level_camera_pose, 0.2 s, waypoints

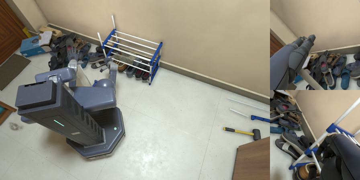R -340 1232 961, -17 94 30, -44 -35 83, 19, tips 17 23 107, 17 71 108, 6 43 74, -10 40 66, -21 39 59. L -575 1088 924, -13 88 47, 26 48 -84, 29, tips 56 -104 74, 27 -143 97, 4 -153 102, -18 -145 97, -40 -123 85. Base. Camera 1586, -5 88 48, 100 5 0
R415808490483594530456465583019t500500500i500500500m500500500r500500500l500500500 L356772481487588547526548416029t500500500i500500500m500500500r500500500l500500500 B500500500

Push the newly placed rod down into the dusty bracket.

R415808491483594530456466583019i500501500m500500499 L356779481486588545526547416029r500500501l500501501 B501500501
